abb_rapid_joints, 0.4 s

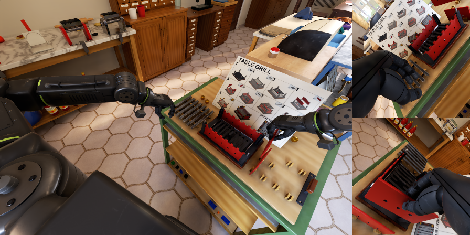R joints 100 44 -113 92 119 -42 -38, 545 -126 200, 0 -1 -100, 32 95 -1, 0, tips 12 33 105, 20 44 106, 5 46 105, -8 34 49, -18 34 44. L joints 88 87 -98 131 73 -40 15, 431 258 215, 8 -6 -99, -82 57 -10, 16, tips 13 -25 104, 20 -53 105, 5 -54 105, -8 -34 55, -18 -33 50. Torso joints 728. Base. Head 29 49. Camera 122 39 635, 57 32 -75, 49 -87 0
T_ROB_R: MoveAbsJ [99.8,43.9,-113.0,92.4,119.1,-41.8,-38.0], vmax, fine, tool0;
T_ROB_R: g_MoveTo 0.0;
T_ROB_R: Set_thumb [12.2,32.6,104.9];
T_ROB_R: Set_index [20.3,43.9,105.9];
T_ROB_R: Set_middle [5.0,45.9,105.4];
T_ROB_R: Set_ring [-8.4,33.6,49.1];
T_ROB_R: Set_little [-18.1,34.0,43.9];
T_ROB_L: MoveAbsJ [88.5,86.9,-98.4,131.0,73.0,-40.4,15.2], vmax, fine, tool0;
T_ROB_L: g_MoveTo 16.1;
T_ROB_L: Set_thumb [12.5,-24.7,104.0];
T_ROB_L: Set_index [20.3,-53.3,105.2];
T_ROB_L: Set_middle [5.3,-53.5,105.0];
T_ROB_L: Set_ring [-8.5,-34.3,55.2];
T_ROB_L: Set_little [-17.5,-33.1,50.1];
Set_torso [727.8];
Set_base [0.0,0.0,0.0];
Set_head [29.5,48.7];

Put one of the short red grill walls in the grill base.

T_ROB_R: MoveAbsJ [97.1,38.6,-113.1,88.0,119.1,-39.2,-37.9], vmax, fine, tool0;
T_ROB_R: g_MoveTo 0.2;
T_ROB_R: Set_thumb [14.7,48.6,98.4];
T_ROB_R: Set_index [17.8,35.1,102.4];
T_ROB_R: Set_middle [4.3,38.9,102.2];
T_ROB_R: Set_ring [-8.3,34.6,48.1];
T_ROB_R: Set_little [-17.9,34.3,43.5];
T_ROB_L: MoveAbsJ [88.2,86.9,-98.7,131.0,72.5,-40.0,15.4], vmax, fine, tool0;
T_ROB_L: g_MoveTo 16.4;
T_ROB_L: Set_thumb [12.1,-25.3,104.5];
T_ROB_L: Set_little [-17.7,-33.1,49.7];
Set_torso [730.3];
Set_base [0.0,-0.1,0.0];
